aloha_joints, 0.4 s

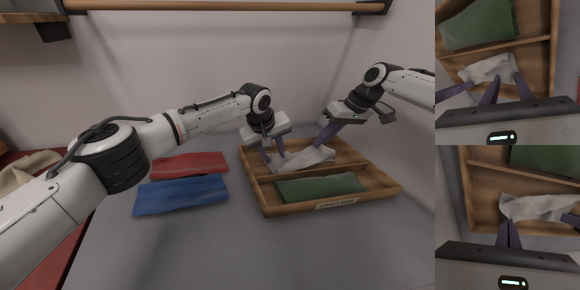R joints 98 37 -103 41 111 -77 -9, 661 -367 40, 21 20 -96, -20 97 16, 3. L joints 88 -13 -84 43 86 -65 62, 596 -190 33, 24 -41 -88, -6 90 -44, 41. Torso joints 208. Base. Camera 157 0 411, 80 0 -60, 0 -100 0
[1.540, -0.224, -1.461, 0.747, 1.506, -1.129, 1.075, 0.32, 1.715, 0.647, -1.799, 0.710, 1.944, -1.349, -0.156, 0.02, 0.208, 0.000, 0.000, 0.000]

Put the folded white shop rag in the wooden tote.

[1.530, -0.198, -1.465, 0.782, 1.499, -1.124, 1.085, 0.21, 1.715, 0.646, -1.799, 0.708, 1.944, -1.349, -0.157, 0.03, 0.208, 0.000, 0.000, 0.000]
